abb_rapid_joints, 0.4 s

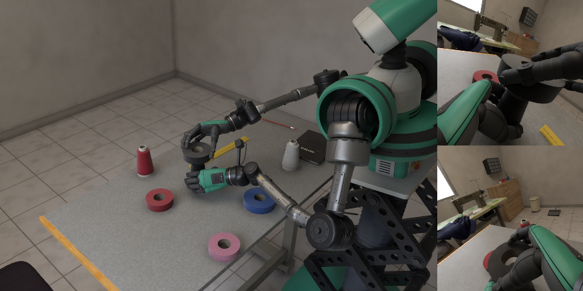R joints 76 -6 -89 68 -148 21 -79, 491 342 901, -17 81 -56, 95 28 12, 84, tips 16 -8 124, 21 82 126, 4 101 126, -13 98 121, -28 89 109. L joints -15 32 -4 119 -35 -47 135, 497 341 794, 83 -20 -52, -30 -95 -12, 48, tips 16 -14 124, 21 -75 126, 4 -79 126, -12 -79 122, -28 -74 109. Torso joints 222. Camera -307 1108 1615, 57 -62 -53, -73 -68 1
T_ROB_R: MoveAbsJ [75.8,-6.2,-89.0,68.0,-148.4,21.2,-79.2], vmax, fine, tool0;
T_ROB_R: g_MoveTo 84.0;
T_ROB_R: Set_thumb [15.9,-7.6,124.4];
T_ROB_R: Set_index [21.2,82.2,125.9];
T_ROB_R: Set_middle [3.5,100.6,125.5];
T_ROB_R: Set_ring [-12.7,97.8,121.2];
T_ROB_R: Set_little [-27.9,89.0,108.9];
T_ROB_L: MoveAbsJ [-14.8,32.3,-4.5,118.8,-35.3,-47.4,135.3], vmax, fine, tool0;
T_ROB_L: g_MoveTo 48.3;
T_ROB_L: Set_thumb [15.9,-13.7,124.4];
T_ROB_L: Set_index [21.1,-75.3,125.5];
T_ROB_L: Set_middle [4.4,-78.7,125.8];
T_ROB_L: Set_ring [-12.3,-79.3,121.6];
T_ROB_L: Set_little [-27.7,-74.1,109.2];
Set_torso [222.2];

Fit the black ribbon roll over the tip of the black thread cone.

T_ROB_R: MoveAbsJ [74.3,-6.8,-89.0,66.6,-149.8,20.2,-79.2], vmax, fine, tool0;
T_ROB_R: g_MoveTo 73.7;
T_ROB_R: Set_thumb [13.6,1.0,126.5];
T_ROB_R: Set_index [21.0,85.9,125.9];
T_ROB_R: Set_middle [4.5,89.5,125.5];
T_ROB_R: Set_ring [-11.6,94.7,122.3];
T_ROB_R: Set_little [-27.7,88.5,109.1];
T_ROB_L: MoveAbsJ [-14.9,32.3,-4.4,118.9,-35.3,-47.5,135.3], vmax, fine, tool0;
T_ROB_L: g_MoveTo 33.1;
T_ROB_L: Set_thumb [15.9,-28.7,122.4];
T_ROB_L: Set_index [20.6,-67.5,124.5];
T_ROB_L: Set_middle [4.4,-72.7,123.8];
T_ROB_L: Set_ring [-12.6,-76.8,120.8];
